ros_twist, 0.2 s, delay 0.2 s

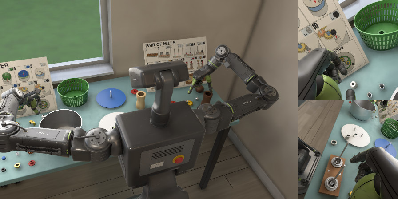R 310 -357 218, -26 4 -97, 18 98 -1, 72, tips 15 -12 123, 16 106 124, 6 44 74, -10 40 66, -21 39 59. L 540 426 93, -6 -29 -96, -99 15 2, 17, tips 17 -23 105, 17 -67 106, 6 -43 73, -10 -40 65, -22 -39 59. Base. Camera -544 293 1079, 68 -29 -67, -34 -94 6

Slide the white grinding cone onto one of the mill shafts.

right_twist: {linear: {x: 0.000, y: 0.000, z: 0.000}, angular: {x: 0.00, y: 0.00, z: 0.00}}
right_gripper: {position: 0.072}
right_thumb: {thumb_x: 0.000, thumb_y: 0.000, thumb_z: 0.000}
right_index: {index_x: 0.000, index_y: 0.000, index_z: 0.000}
right_middle: {middle_x: 0.000, middle_y: 0.000, middle_z: 0.000}
right_ring: {ring_x: 0.000, ring_y: 0.000, ring_z: 0.000}
right_little: {little_x: 0.000, little_y: 0.000, little_z: 0.000}
left_twist: {linear: {x: 0.012, y: 0.015, z: -0.085}, angular: {x: -0.12, y: 0.01, z: 0.17}}
left_gripper: {position: 0.021}
left_thumb: {thumb_x: 0.000, thumb_y: 0.000, thumb_z: 0.000}
left_index: {index_x: 0.000, index_y: 0.000, index_z: 0.000}
left_middle: {middle_x: 0.000, middle_y: 0.000, middle_z: 0.000}
left_ring: {ring_x: 0.000, ring_y: 0.000, ring_z: 0.000}
left_little: {little_x: 0.000, little_y: 0.000, little_z: 0.000}
cmd_vel: {linear: {x: 0.000, y: 0.000}, angular: {z: 0.00}}
